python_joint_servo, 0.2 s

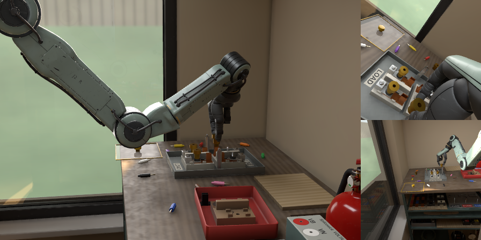R joints -5 36 87 39 -111 -61, 646 169 136, -1 -1 -100, 9 100 -1, 9, tips 19 36 148, 22 75 150, 8 53 76, -13 51 68. Torso joints 640. Base. Camera 219 -1144 500, 22 95 -22, 97 -23 0
arm.servo_j([-0.080, 0.635, 1.519, 0.683, -1.941, -1.068])
arm.gripper.move(0.009)
arm.move_thumb(0.019, 0.036, 0.148)
arm.move_index(0.022, 0.075, 0.150)
arm.move_middle(0.008, 0.053, 0.076)
arm.move_ring(-0.013, 0.051, 0.068)
torso.move(0.640)
base.move(0.000, 0.000, 0.000)

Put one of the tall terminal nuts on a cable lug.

arm.servo_j([-0.105, 0.761, 1.319, 0.686, -1.931, -1.192])
arm.gripper.move(0.000)
arm.move_thumb(0.021, 0.051, 0.144)
arm.move_index(0.024, 0.060, 0.145)
arm.move_middle(0.008, 0.053, 0.077)
base.move(0.000, 0.000, 0.001)
